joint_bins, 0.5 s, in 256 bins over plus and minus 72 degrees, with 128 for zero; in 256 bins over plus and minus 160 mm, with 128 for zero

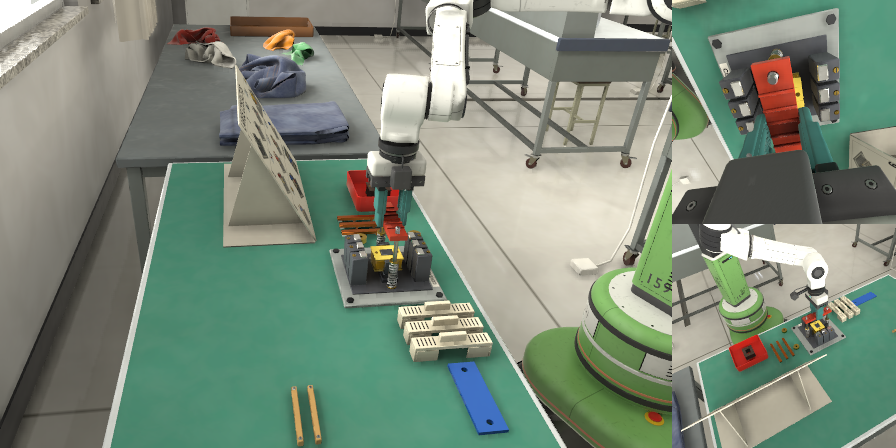R joints 55 88 -116 105 80 -66 -16, 834 -111 129, 1 0 -100, 93 -37 1, 32. Torso joints 523. Base. Camera 1410 636 639, -46 -74 -49, -86 50 4

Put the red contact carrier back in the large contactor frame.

127 127 126 126 127 130 128 0 129 128 128 128
